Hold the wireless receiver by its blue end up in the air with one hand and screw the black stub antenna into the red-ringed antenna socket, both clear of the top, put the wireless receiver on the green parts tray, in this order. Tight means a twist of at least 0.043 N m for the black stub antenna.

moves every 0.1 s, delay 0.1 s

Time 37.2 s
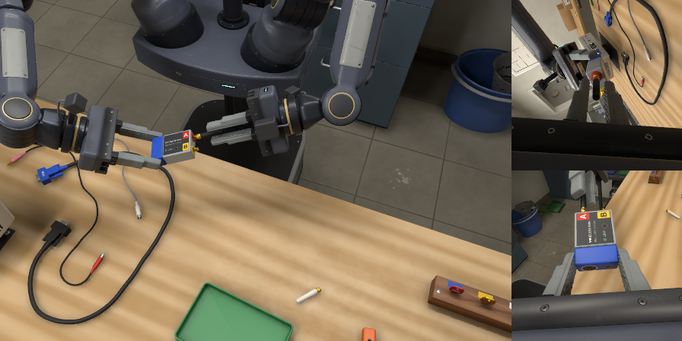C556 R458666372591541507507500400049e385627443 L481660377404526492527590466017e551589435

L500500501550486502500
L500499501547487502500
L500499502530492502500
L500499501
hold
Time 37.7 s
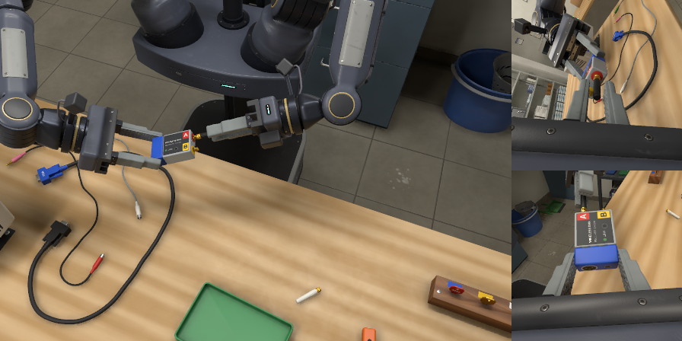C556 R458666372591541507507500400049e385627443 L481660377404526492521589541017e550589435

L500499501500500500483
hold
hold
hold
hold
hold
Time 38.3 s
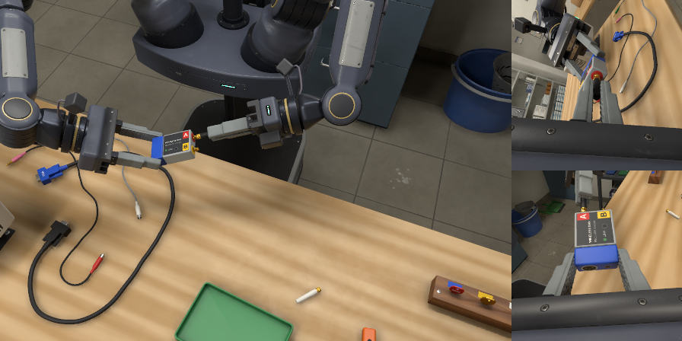C556 R458666372591541507507500400049e385627443 L481660377404526492520589542007e550589435

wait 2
L498500501478506499500
L497500501456512498500
L498500501449514497500
L499500501448514497500
L499499501450513497500
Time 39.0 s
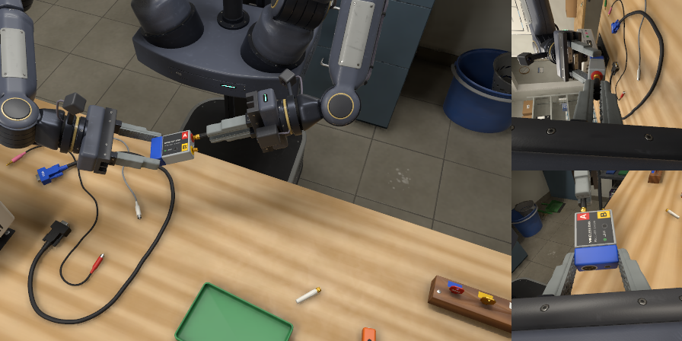C556 R458666372591541507507500400049e385627443 L480660377404526492527596488007e551589435

L499500501448514497500
L499500501449514498500
L499500501449514498500
L499500501449514497500
L499499501447514497500
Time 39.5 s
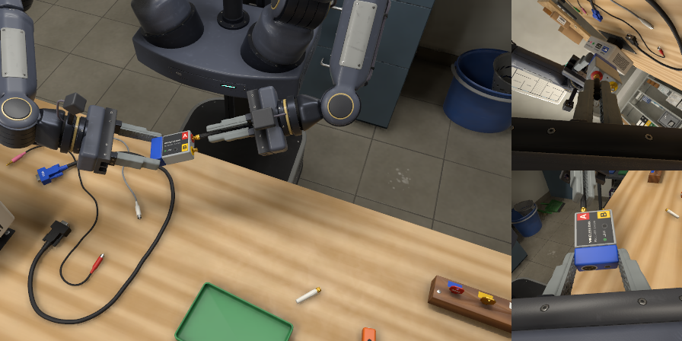C556 R458666372591541506507500400049e385627443 L480660377404526492518541411007e553590435

L499500501448514497500
L499500501449514497500
L499500501450513497500
L499500501449513497500
L499500501448514497500
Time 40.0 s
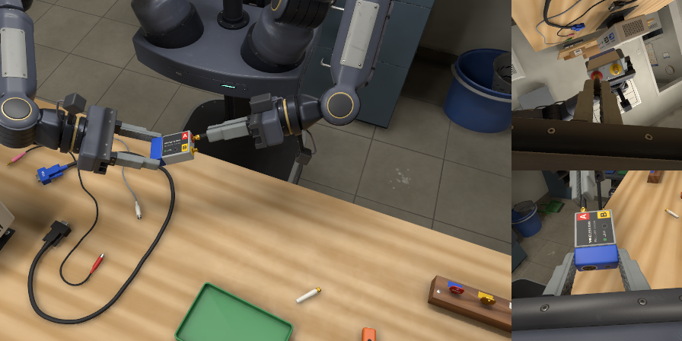C556 R458666372591541506507500400049e385627443 L480660377404526492493448415007e555590435

L499500500448514497500
L499500500448514497500
L499500501448514497500
L499500501449513498500
L499499501449513498500
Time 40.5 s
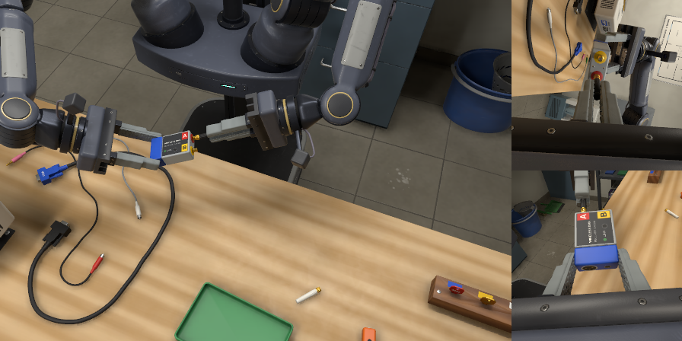C556 R458666372591541506507500400049e385627443 L480660377404526493474404500007e557591435

L499499500449514497500
L499499500449513497500
L499500501448514498500
L499500501448514498500
L499499501449513497500
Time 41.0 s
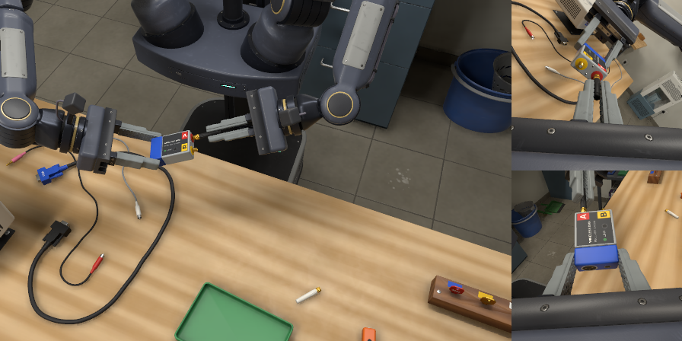C556 R458666372591541506507500400049e385627443 L480660377404526493480451585007e559593435

L499499501449513497500
L499499501449513498500
L499499500452513498510
L499499501471508498500
hold
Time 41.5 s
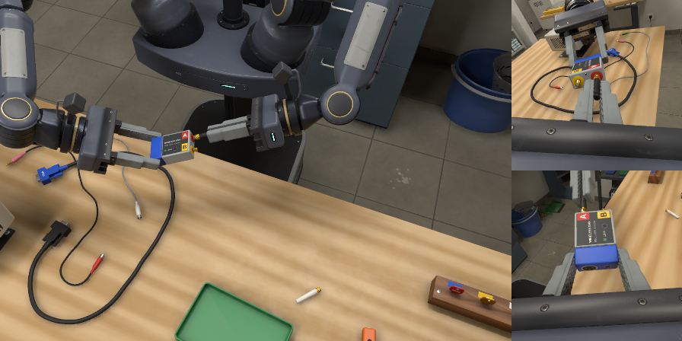C556 R458666372591541506507500400049e385627443 L480660377404526492504541591007e562594436

L499499501498500500500
L500499501503499500500
L500500501522494501500
L500499501541489502500
L500499501548487503500
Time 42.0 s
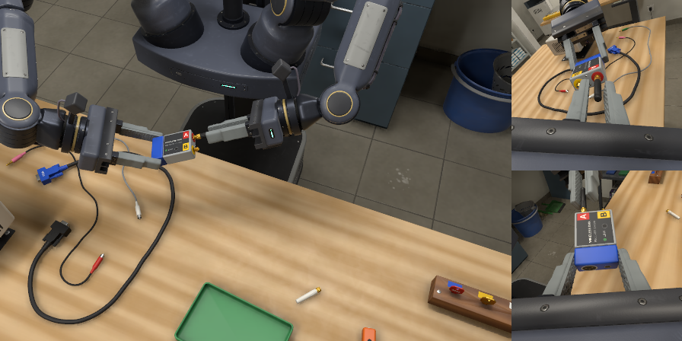C556 R458666372591541507507500400049e385627443 L480660377404526492503537593017e562594436

L500499501549486502500
L500499502550486502500
L500499501549487502500
L500500501551487503500
L499500501550486503500
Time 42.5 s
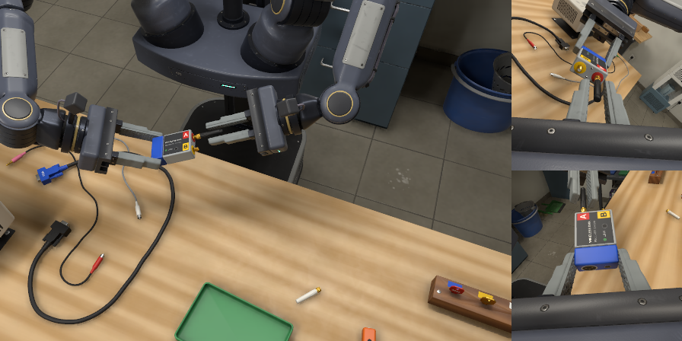C556 R458666372591541507507500400049e385627443 L480660377404526492479448582017e559592436

L499499501550486502500
L500499501551486502500
L500499501550487503500
L500499502551487503500
L500499501550486502500
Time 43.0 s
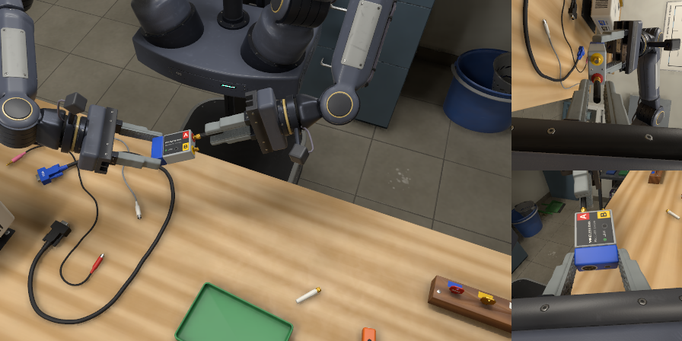C556 R458666372591541507507500400049e385627443 L480660377404526492474403498017e557591435

L500499501549486502500
L500500501550487503500
L500500501551487503500
L500499501550486502500
L500499501551486502500
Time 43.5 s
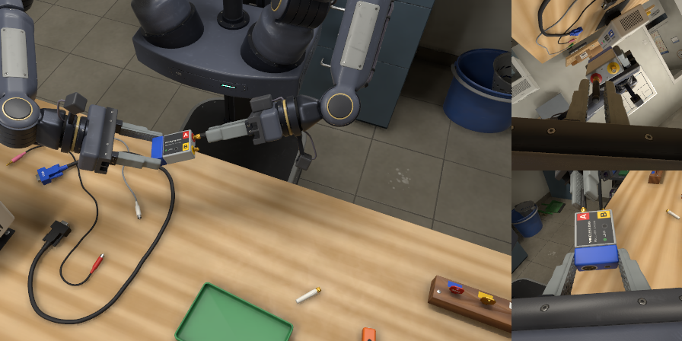C556 R458666372591541507507500400049e385627443 L480661377404526493492447416017e555591435

L499499502551486502500
L500499501550486502500
L500499501551486503500
L500499501550486503500
L500499501549487502500
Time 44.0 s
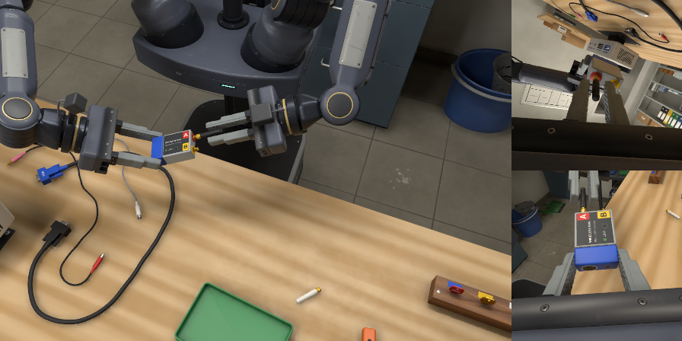C556 R458666372591541507507500400049e385627443 L480660377404526492518540410017e553590435

L500499501550487502500
L500500501550486502500
L500500501551486502500
L500499502551486503500
L500499501547487502483
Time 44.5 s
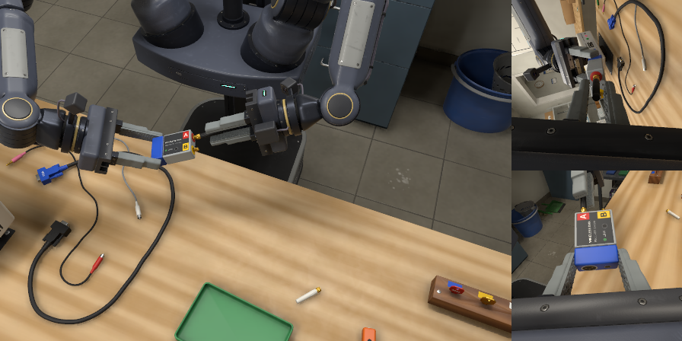C556 R458666372591541507507500400049e385627443 L480660377404526492527595485017e551589435

L499499501529492501500
hold
hold
L500499501500500500500
hold
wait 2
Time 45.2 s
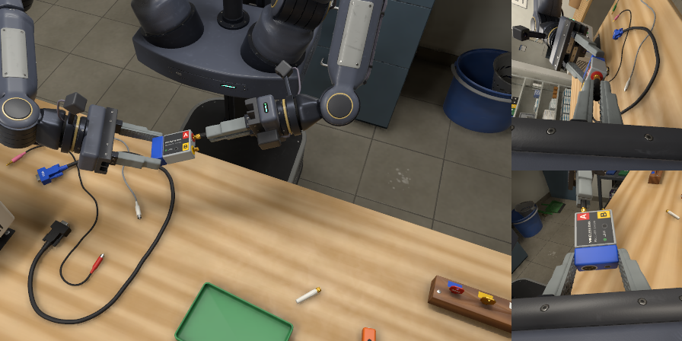C556 R458666372591541507507500400049e385627443 L480660377404526492522592532007e550589435

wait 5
L500499501479506499500
L500499501458512498500
L500500501450513498500
L500500502450513498500
L500499502449514497500
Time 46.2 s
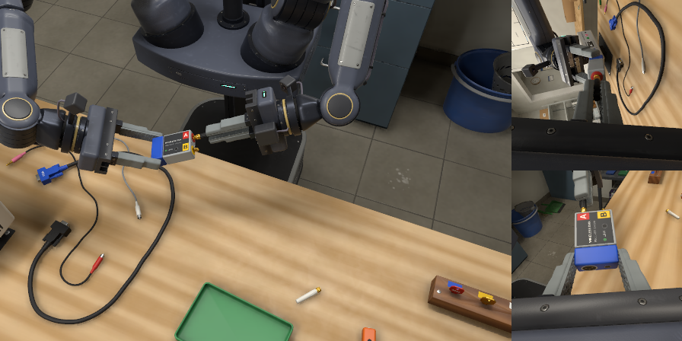C556 R458666372591541507507500400049e385627443 L480660377404526492527592472007e551589435

L500499501449514497500
L500500501451513498500
L500500501450514497500
L501500501451513497500
L500499501450513497500
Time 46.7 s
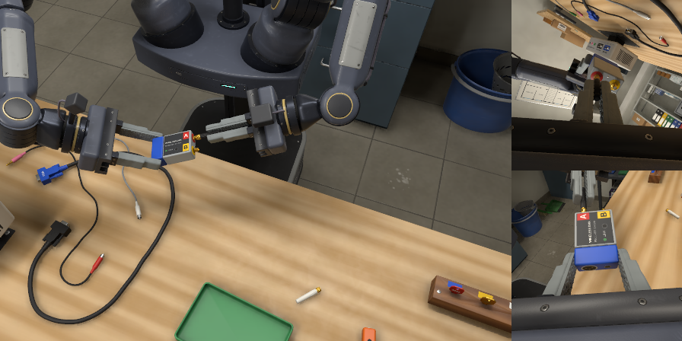C556 R458666372591541506507500400049e385627443 L480660377404526492515526405007e553590435

L500500501450513497500
L500500501449514497500
L501500500450514497500
L501500500450513497500
L500500501450513497500
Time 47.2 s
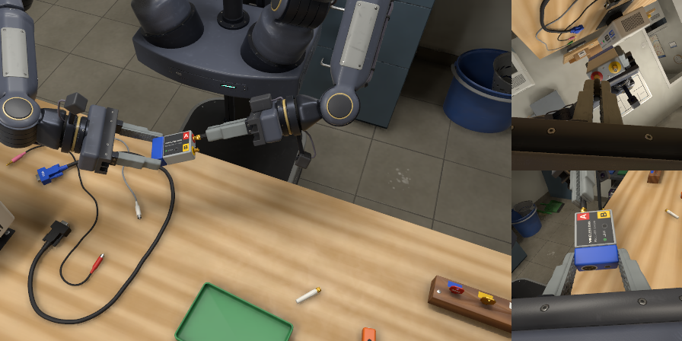C556 R458666372591541506506500400049e385627443 L480660377404526493489437423007e555591435

L500499501450513497500
L500499500450513497500
L500500500449513497500
L500500500450513498500
L501499501450513498500
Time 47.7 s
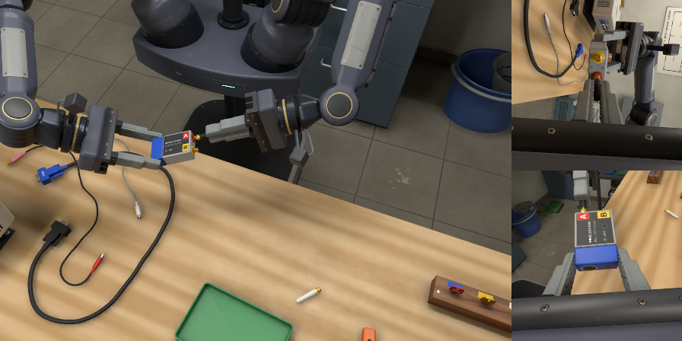C556 R458666372591541506506500400049e385627443 L480660377404526493473404510007e557591435

L500499501450513497500
L500499501449513497500
L500499500450513498500
L500499500451513498500
L500499501460510498500
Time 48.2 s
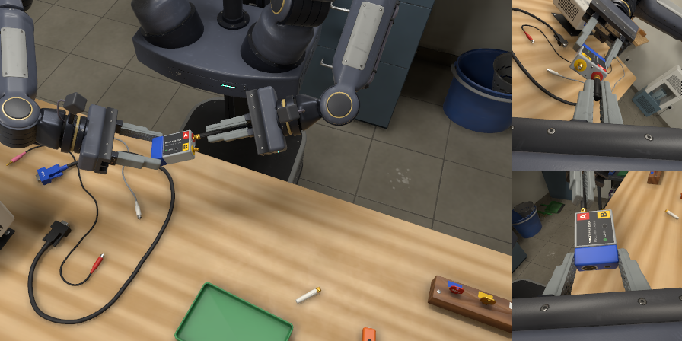C556 R458666372591541506507500400049e385627443 L480660377404526493482456588007e559593435

L500499501470507499500
L500499501477506499500
L500499500481505499500
L500499501485504499500e498500499
L500499501490502500500
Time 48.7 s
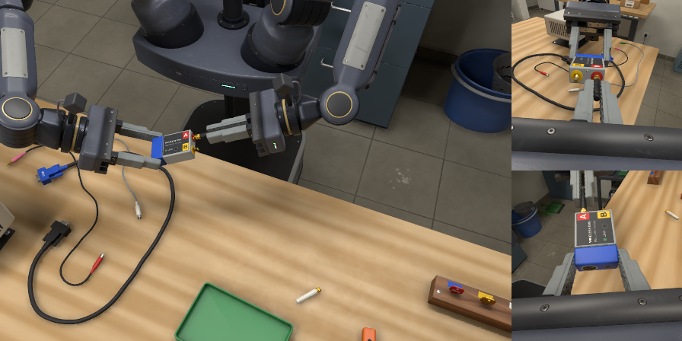C556 R458666372591541506507500400049e385627443 L480661377404526493494505600007e561593435

L500498501495501500500
hold
hold
L500499501
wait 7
L500499501495501500500
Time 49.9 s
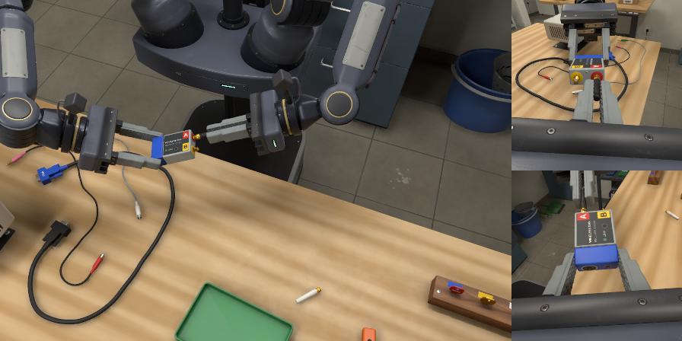C556 R458666372591540506507500400049e385627443 L480660377404526493495511599007e560593435

L500499501491502500500
L500499501490502500500
L500499501492502500500
L500499501495501500500
hold
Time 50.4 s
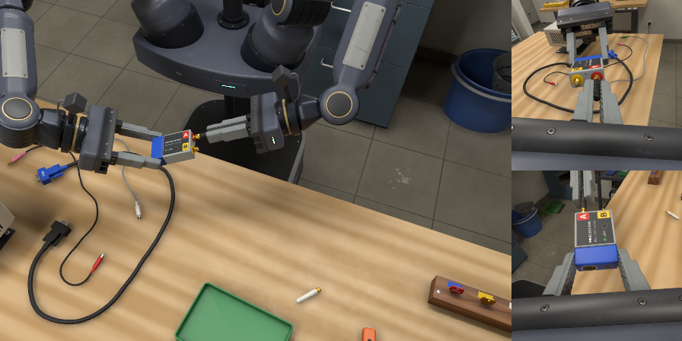C556 R458666372591541506507500400049e385627443 L480660377404526492499524597007e561593435

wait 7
L500499501500500500519
hold
hold
hold
hold
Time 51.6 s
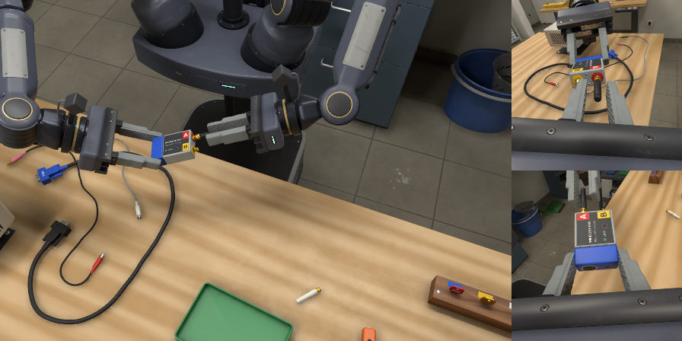C556 R458666372591541507507500400049e385627443 L480660377404526492499524597026e561593435

L500499501
L502499501
L506498501
L512496502
L518493503
L522491502500500500534
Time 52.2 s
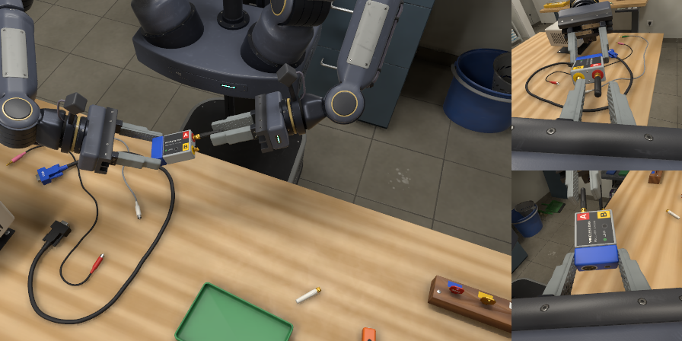C556 R458666372591541507507500400049e385627443 L483660377404526492499524597026e561593437

L524489502
R501500498500502500500 L521490502
R504501491500505501500 L515491502
R508504481501509502500 L508494501
R512507469502515503500 L503497501
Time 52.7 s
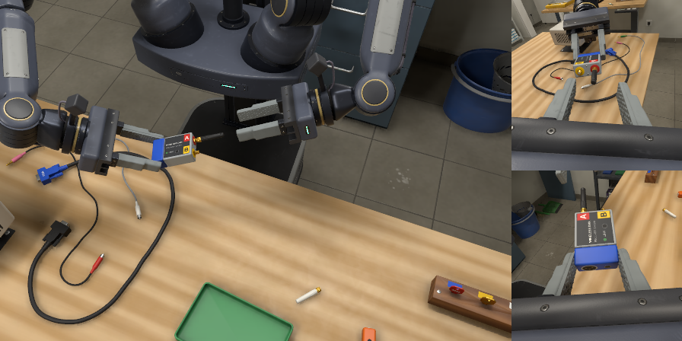C556 R459667370591542504504500400049e386627442 L494655378404526492498524597056e562590443

R516509460502520504500
R518510455502523505500
R518511450502525506500
R517510450502525505500
R517510451503525505500
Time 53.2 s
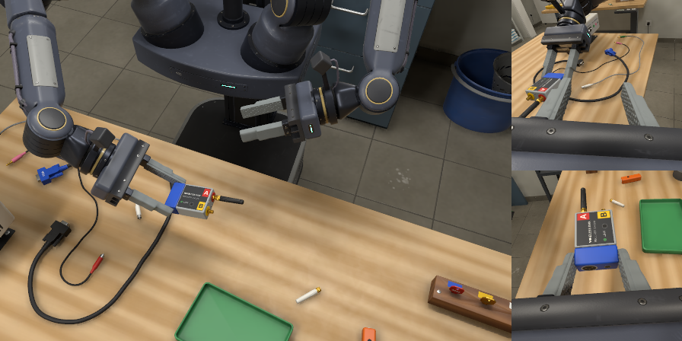C556 R468672347582550473467503406049e397626436 L495654378404526492499524597060e562590443

R517511450503525506500
R516511452502524506500
R516511451502525505500
R514512455502523505500
R512513465501519504500
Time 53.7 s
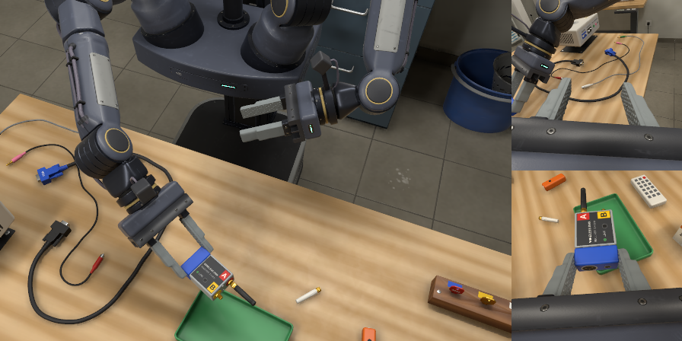C556 R479679320557560444428503430049e424629428 L495654378404526492499524597060e562590443

R509514475500514503500
R505514487499508502500
R502513495500504501500
R500509499
R500505501
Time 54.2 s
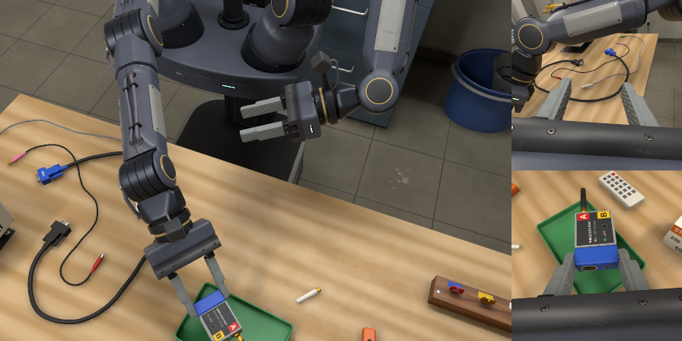C556 R483687308541563434415500447049e443647424 L495654378404526492499524597060e562590443

R499502502
hold
hold
hold
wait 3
R498498503
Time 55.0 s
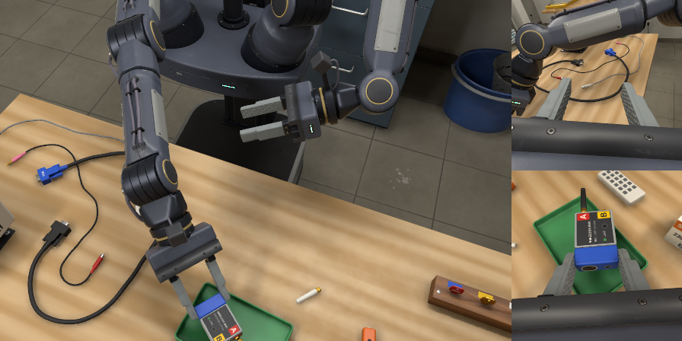C556 R483689308541563434415500448049e443648424 L495654378404526492499524597060e562590443

hold
L498499502
hold
L499499501
R500501502
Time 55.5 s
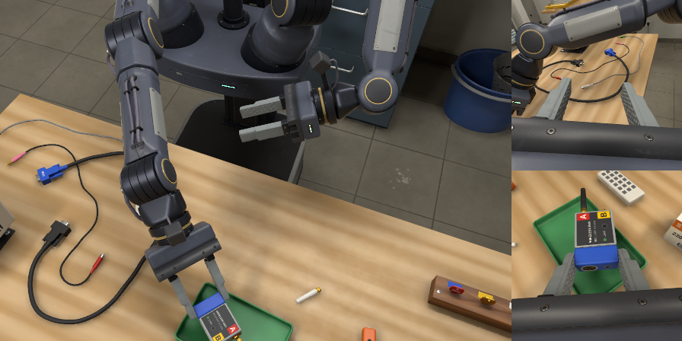C556 R483689308541563434415500448049e442647424 L495654378404526492499524597060e562590443

R500504502
R499509502
R499513502
R499513502
R500511502499500500500
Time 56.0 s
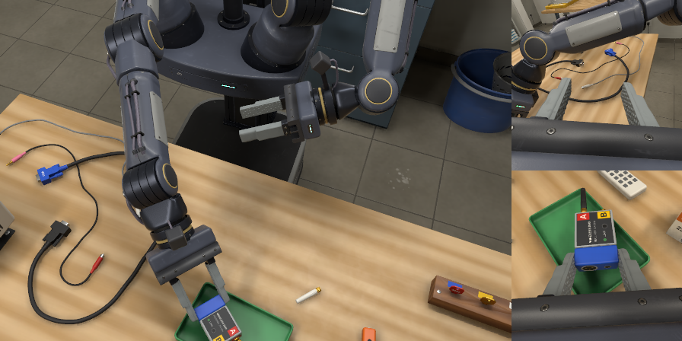C556 R483693308541563434415500448049e442648424 L495654378404526492499524597060e562590443

R500506501
R499503502
R499501502
hold
hold
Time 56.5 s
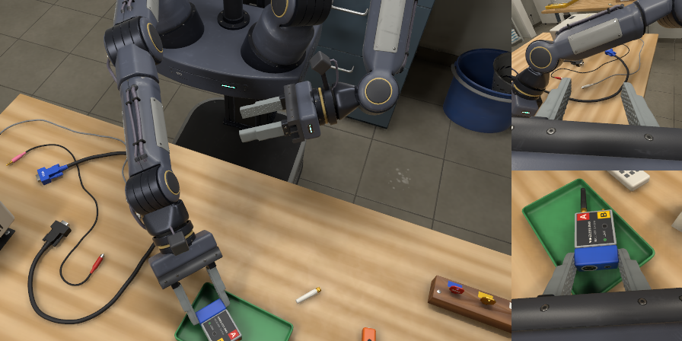C556 R483697308541563434415500448049e442649423 L495654378404526492499524597060e562590443

R499499502500500500510
R499499502500500500508
hold
hold
hold
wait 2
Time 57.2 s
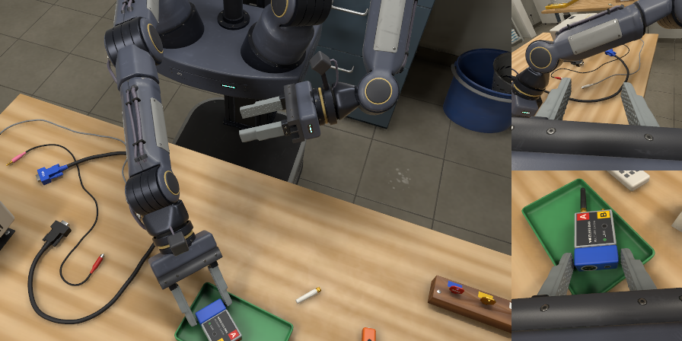C556 R483698308541563434415500448057e442650423 L495654378404526492499524597060e562590443

R500496502
R499492503
R498486505
R496481507500500500523
R494475512
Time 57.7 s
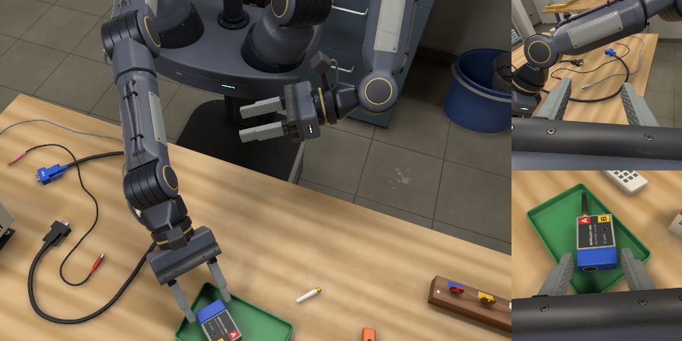C556 R483694309541563434415500448057e441646424 L495654378404526492499524597060e562590443

R492469517
R490464522
R489464524e481457517
R489465524
R490471520
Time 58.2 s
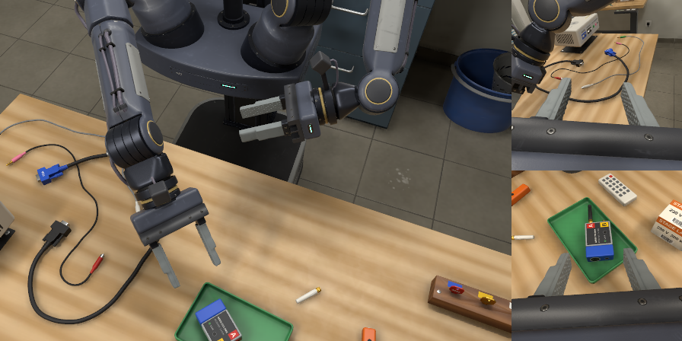C556 R477676319540563434415500448070e433622430 L495654378404526492499524597060e562590443

R493477515
R496485511
R498493506
hold
hold
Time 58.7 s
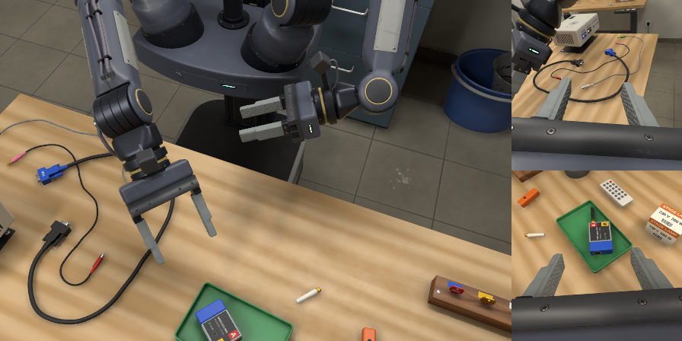C556 R475668325541563434415500448080e428612437 L495654378404526492499524597060e562590443

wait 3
R500499500
hold
hold
R499499502
hold
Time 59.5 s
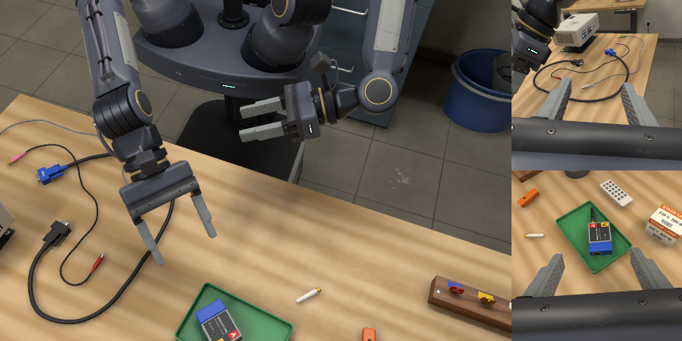C556 R475668324541563434415500448080e429612436 L495654378404526492499524597060e562590443

hold
hold
hold
hold
hold
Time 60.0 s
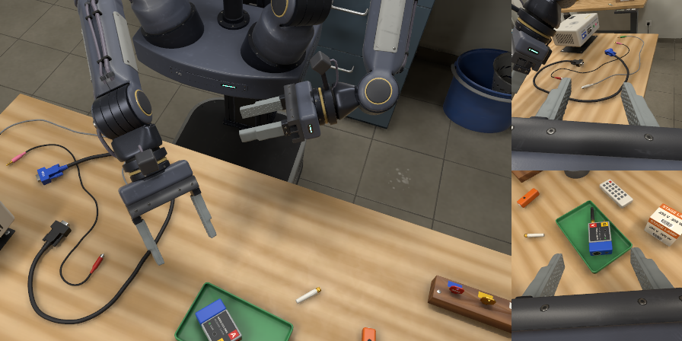C556 R475668324541563434415500448080e428612436 L495654378404526492499524597060e562590443

done
